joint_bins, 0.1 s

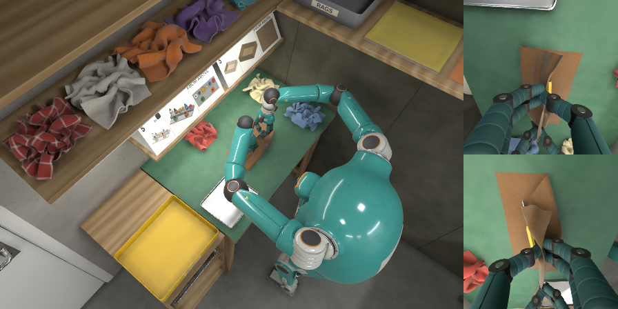R joints 70 58 -56 91 -93 84 45, 503 -209 100, -1 18 -98, -100 0 1, 0, tips 0 -5 143, 12 5 144, -12 6 145. L joints 87 15 -63 65 -102 85 65, 500 -99 104, 0 -18 -98, 100 0 0, 0, tips 0 4 143, 12 -2 144, -12 -6 145. Torso joints 478. Base. Camera 65 607 1422, 31 -41 -86, -78 -62 1

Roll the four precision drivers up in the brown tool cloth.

128 128 128 128 128 128 128 0 128 128 128 128 128 128 128 128 128 128 128 128 128 128 128 128 0 128 128 128 128 128 128 128 128 128 128 128 128 128
